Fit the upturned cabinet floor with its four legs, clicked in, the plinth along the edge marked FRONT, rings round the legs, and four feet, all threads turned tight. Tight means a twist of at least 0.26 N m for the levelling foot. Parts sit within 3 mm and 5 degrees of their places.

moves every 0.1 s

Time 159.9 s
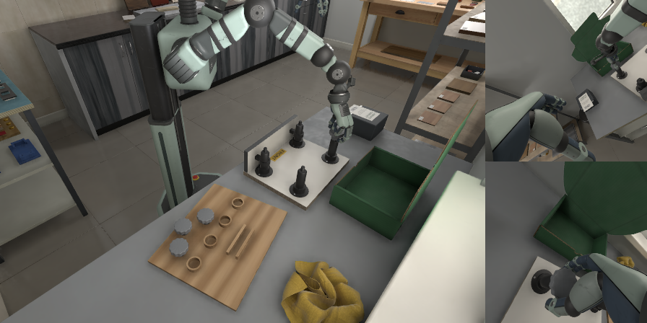C540 R580634446486595527544531415048t513509604i520570605m505569605r491534555e512547471 L562562532500600500413500550081t513510603i518411604m503411605r489410602e492522595

R500499501500445500500
R500499501500445500500
R500499501501444500500
R499499502501444500500
R499499502500444499500
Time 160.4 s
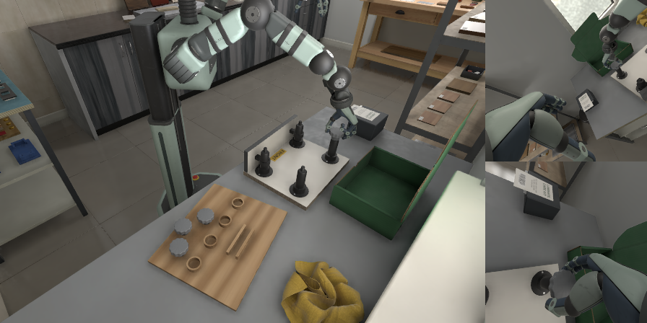C540 R580634446468595499595532504048t513509604i520570605m505569605r491534555e511547463 L562562532500600500413500550081t513510603i518411604m503411605r489410602e492522595

R499499502500444499500
R498499502500445500500
R497499502500444500500
R497499502501445499500
R498499502501445499500
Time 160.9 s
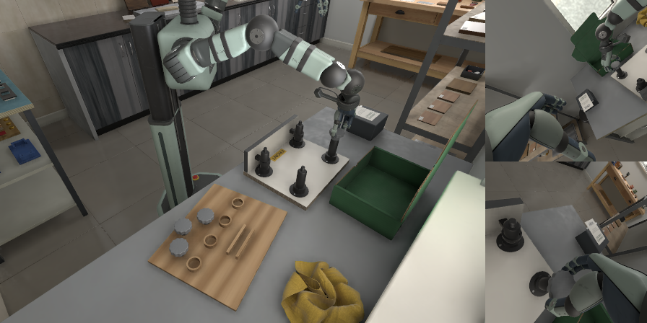C540 R580634446485595473545531584048t513509604i520570605m505569605r491534555e514557454 L562562532500600500413500550081t513510603i518411604m503411605r489410602e492522595

R498499501500444499500
R497500501500444500500
R497500500500445500500
R497499499500446499500t499501500
R496498500500444499500
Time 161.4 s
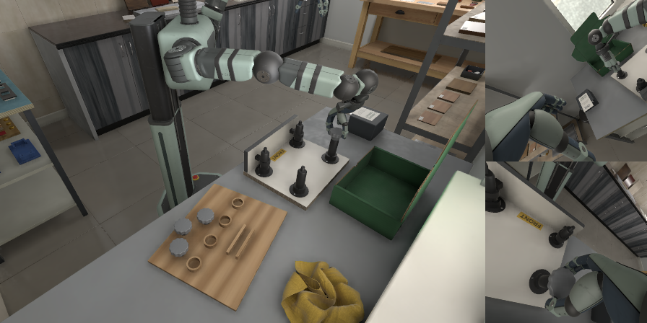C540 R581635445516595474452531582048t513509604i520570605m505569605r491534555e519579449 L562562532500600501413500550081t513510603i518411604m503411605r489410602e492522595

R495498502499444500500e508513514
R496499502499444500500e505498514
R497499501500446499500e504493513
R497499501500455500500e502495509
R497499500500467500500
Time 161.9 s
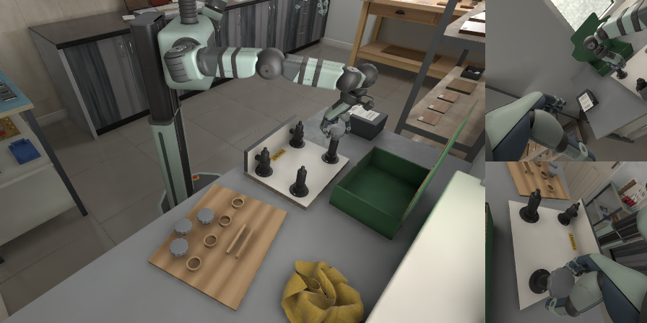C540 R581634446530595496405531511048t512509604i520570605m505569605r491534555e521580455 L562562532500600500413500550081t513510603i518411604m503411605r489410602e492522595

R497500500500482500500
R498499500
hold
hold
R497499501500502499500t500502500i500498500m500499500
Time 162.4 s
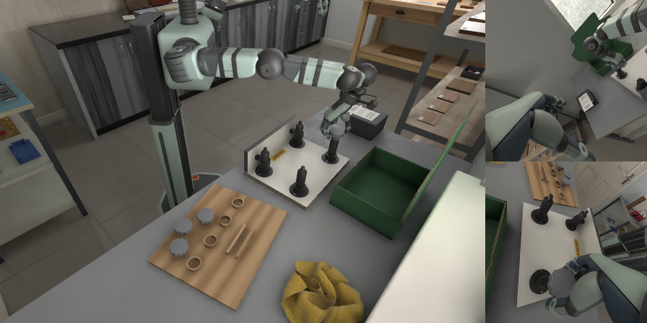C540 R581634446531595500405531502048t512509604i520570605m505569605r491534555e521580456 L562562532500600500413500550081t513510603i518411604m503411605r489410602e492522595

R496499501500503499500t500505500i500495500m500495500
R496498500500503500500
R497499501500503500500t500501500i500495500m500495500
R498499501500503500500t500499500i500495500m500495500
R498499501500503500500i500501500m500495500
